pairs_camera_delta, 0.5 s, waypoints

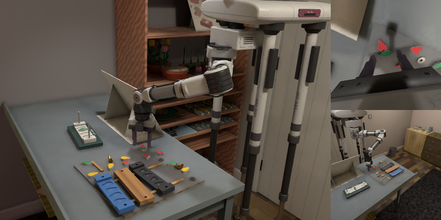R -104 151 1399, -3 94 35, 96 12 -24, 56. Base. Camera 677, 3 -94 -35

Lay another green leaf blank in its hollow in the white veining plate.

position x=-1 y=+17 z=+6 grip=-6 | base forward=+0 left=+0 turn_left=+0.0
